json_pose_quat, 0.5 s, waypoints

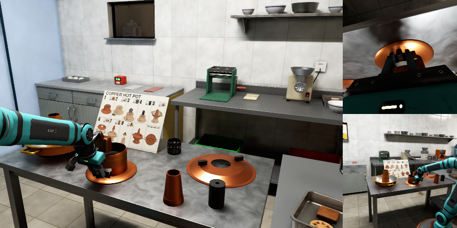R 446 250 34, 36 17 -92, -43 91 0, 29. Camera 14 -687 591, 64 72 -29, 75 -66 0
{"arm": {"position": [0.446, 0.250, 0.034], "rotation": [0.198, -0.213, 0.956, 0.046], "gripper": 0.029}}

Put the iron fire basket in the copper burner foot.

{"arm": {"position": [0.437, 0.236, 0.107], "rotation": [0.197, -0.217, 0.955, 0.047], "gripper": 0.069}}
